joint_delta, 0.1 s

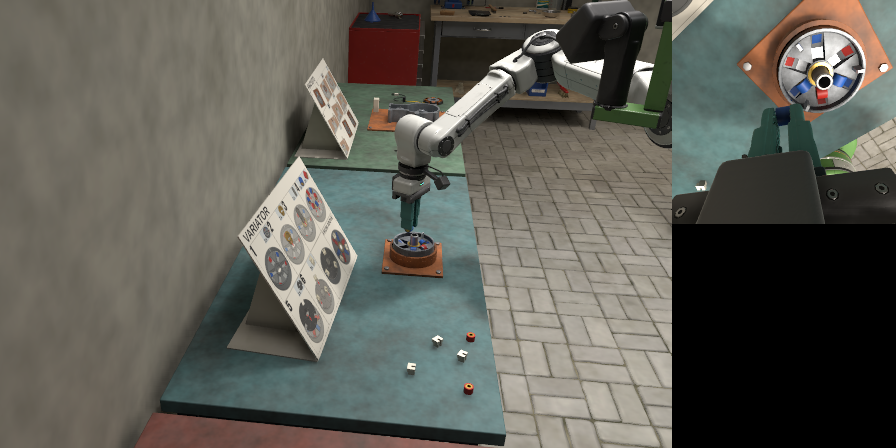R joints 42 97 -117 108 89 -62 72, 844 -9 128, 0 0 -100, -14 -99 0, 13. Torso joints 539. Base. Camera 362 1235 799, 43 -78 -46, -87 -49 1

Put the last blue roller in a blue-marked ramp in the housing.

R517485496441509502436487 B500500500
